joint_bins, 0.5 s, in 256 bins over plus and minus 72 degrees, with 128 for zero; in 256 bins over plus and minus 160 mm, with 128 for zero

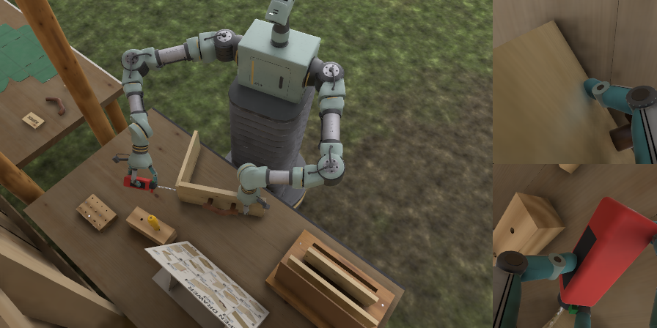R joints 82 59 -104 96 70 -47 -123, 609 -352 856, 58 11 -81, -80 -13 -59, 81, tips 0 -5 137, 61 44 147, -48 43 150. L joints 78 25 -96 96 -132 96 56, 492 86 820, 2 0 -100, 98 21 2, 11, tips 0 18 145, 5 -11 140, -5 -10 140. Torso joints 357. Base. Camera 1054 302 2141, -48 -20 -86, -41 91 2

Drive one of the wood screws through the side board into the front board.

128 128 128 128 128 128 129 117 128 128 128 128 128 128 128 128 128 128 128 128 128 128 128 128 78 128 128 128 128 128 128 128 128 128 128 128 128 128
